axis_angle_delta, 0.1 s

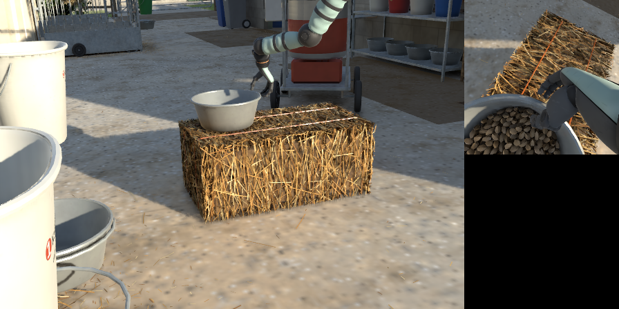R 563 -43 522, 45 30 -84, -40 -77 -49, 46, tips 15 17 124, 23 78 125, 5 78 125, -13 77 122, -35 78 109. Base. Camera -978 1739 1037, 66 -67 -34, -73 -69 -4

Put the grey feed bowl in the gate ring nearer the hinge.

position: 0.3 0.6 -3.0; rotation: 0.61 -0.79 0.03 0.2; gripper: 3.3; thumb: 0.0 0.8 0.0; index: -0.1 -0.8 0.0; middle: 0.0 -0.8 0.0; ring: 0.1 -0.8 0.0; little: 0.2 -0.8 0.0
